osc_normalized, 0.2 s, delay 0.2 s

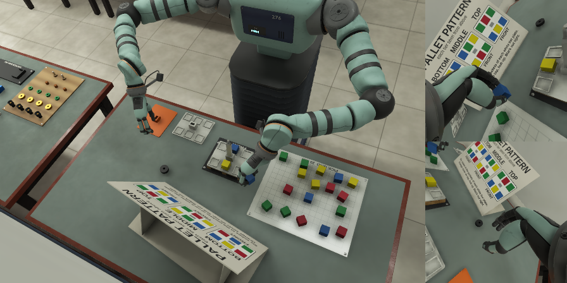R 561 -249 149, -5 14 -99, 94 34 0, 38, tips 13 14 104, 18 65 105, 3 64 105. L 599 129 109, 0 1 -100, -88 47 1, 19, tips 13 -24 104, 18 -56 105, 4 -57 105. Base. Camera 1024 313 1008, -46 -32 -83, -43 89 -11

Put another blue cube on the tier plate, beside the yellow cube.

[0.000, -0.002, -0.001, 0.000, 0.000, 0.000, 0.05, 0.000, 0.000, 0.000, 0.000, 0.000, 0.000, 0.000, 0.000, 0.000, -0.025, -0.262, -0.017, 0.010, -0.006, 0.162, 0.89, 0.000, 0.000, 0.000, -0.002, 0.000, 0.000, 0.000, 0.000, 0.000, 0.000, 0.000, 0.000]
